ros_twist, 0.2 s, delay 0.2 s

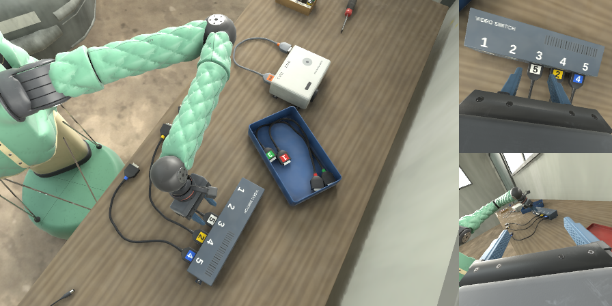R 687 -34 248, -7 100 -7, 99 6 -12, 110. L 600 532 91, 37 26 -89, 58 -82 0, 53. Camera 821 482 1014, -36 19 -92, 43 90 2

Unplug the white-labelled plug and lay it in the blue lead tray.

right_twist: {linear: {x: 0.000, y: 0.000, z: 0.000}, angular: {x: 0.00, y: 0.00, z: 0.00}}
right_gripper: {position: 0.110}
left_twist: {linear: {x: 0.021, y: 0.016, z: -0.103}, angular: {x: 0.00, y: 0.00, z: -0.02}}
left_gripper: {position: 0.053}
